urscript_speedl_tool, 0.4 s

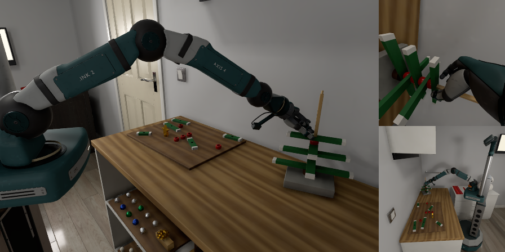R 389 318 742, 68 63 -37, 47 2 88, 24, tips 15 19 125, 15 74 125, 6 43 74. Base. Camera 1322, -1 35 94, 100 4 0

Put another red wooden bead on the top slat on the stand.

speedl(in_tool([0.047, -0.015, -0.122, -0.04, 0.26, 0.24]), a=5)
rq_move(192)
set_thumb([0.000, 0.000, 0.000])
set_index([0.000, 0.000, 0.000])
set_middle([0.000, 0.000, 0.000])
set_base([0.000, 0.000, 0.000])
